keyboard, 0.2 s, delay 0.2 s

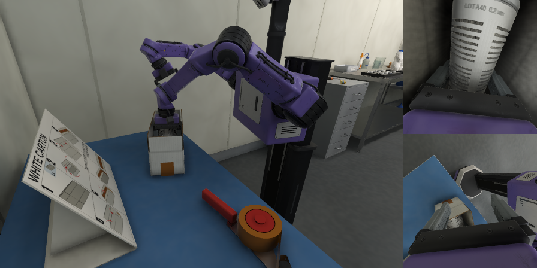R -129 227 1001, 47 88 5, 88 -47 10, 94. L -137 403 784, -1 100 0, -99 -1 -12, 82. Base. Camera 473, 1 42 91, 100 -1 0

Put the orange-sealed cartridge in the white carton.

L> f5 x10
